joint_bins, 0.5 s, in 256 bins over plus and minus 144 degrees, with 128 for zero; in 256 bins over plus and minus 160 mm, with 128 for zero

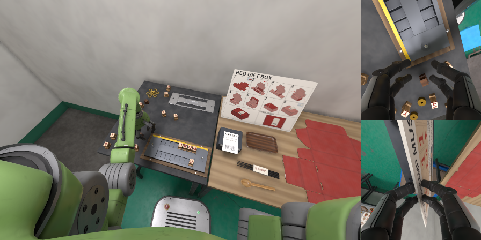R joints 101 -6 91 51 114 153 4, -17 -672 1117, -10 -36 -93, 98 14 -16, 0, tips 19 -7 146, 18 7 146, -18 7 146, -18 -6 146. L joints 11 -27 88 45 64 -146 17, 441 246 897, -9 -10 -99, -85 53 3, 40, tips 18 28 146, 18 -28 147, -18 -27 147, -18 28 146. Torso joints 714. Base. Head 8 55. Camera 104 7 1550, 57 8 -82, 14 -99 0

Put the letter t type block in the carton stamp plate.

128 128 128 128 128 128 128 1 128 128 128 128 128 128 128 128 128 128 128 128 143 133 124 125 132 121 107 82 128 128 128 128 128 128 128 128 128 128 128 128 128 128 128 128 128 128
